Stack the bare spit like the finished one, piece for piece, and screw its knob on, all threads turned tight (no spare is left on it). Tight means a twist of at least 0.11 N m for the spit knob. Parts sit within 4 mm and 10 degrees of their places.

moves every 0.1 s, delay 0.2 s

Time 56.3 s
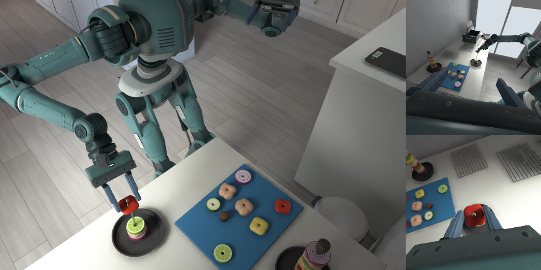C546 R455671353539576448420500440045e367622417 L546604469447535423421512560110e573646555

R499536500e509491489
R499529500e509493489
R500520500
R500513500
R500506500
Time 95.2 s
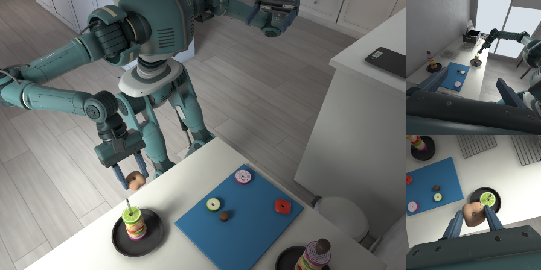C546 R455662366529589465422500437048e371621413 L546604469447535423421512560110e573646555

R488493494500502500500
R494497496
R498499498
hold
hold
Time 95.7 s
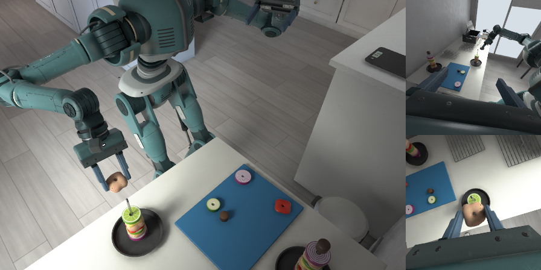C546 R447658362528589464420500440048e368624417 L546604469447535423421512560110e573646555

hold
R500500500
R501500499
R505500493
R511500487
R515500482
R515501482
R510505488
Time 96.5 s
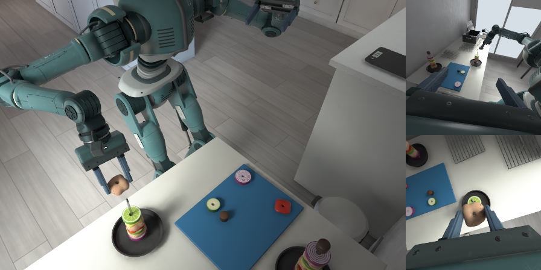C546 R450658359527589464420500440048e370622414 L546604469447535423421512560110e573646555

R504508495
R501510499
R500512500
R500521500
R500530500
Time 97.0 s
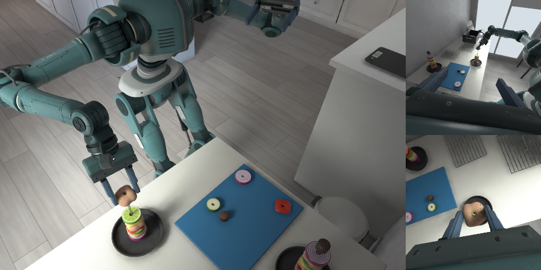C546 R454662353527589464420500440048e374619410 L546604469447535423421512560110e573646555

R500533500
R500530500
R500522500
R500513500
R500506500
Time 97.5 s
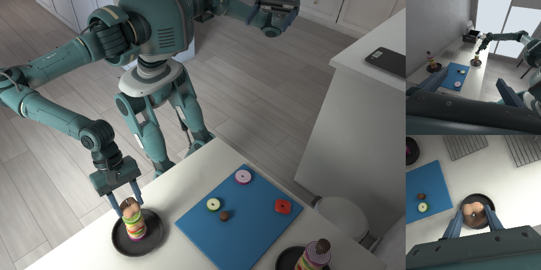C546 R454676353527589464420500440048e374619410 L546604469447535423421512560110e573646555

hold
R500500500
hold
R500500500500500500516
hold
hold
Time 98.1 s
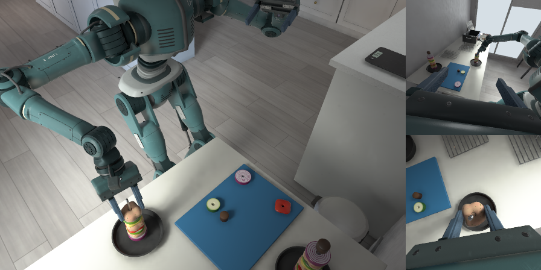C546 R454680353527589464420500440048e375618409 L546604469447535423421512560110e573646555

hold
R499499501
R496494506
R493487512e489508512
R496480523500497500500e488511514
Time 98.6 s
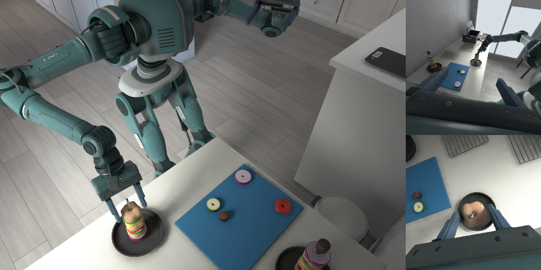C546 R454679354528589464420500440064e374619410 L546604469447535423421512560110e573646555

R505477533500494500500
R522488533500491500500
R538501528500489500504
R547511524500488500500
R548514522500488500500
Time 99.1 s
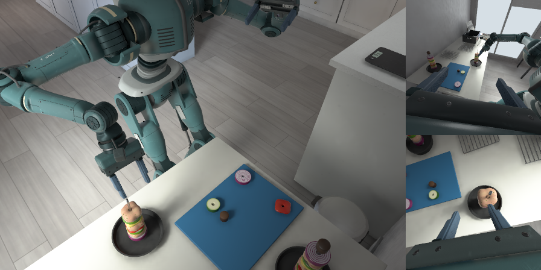C546 R459671368531589466427500432064e370621414 L545604469447535423421512560110e573646555

R548514521500488500500
R548515521500488500500
R549515521500488500500e547485474
R548515522501489500500e550486477
R547515521500489499500e550489482
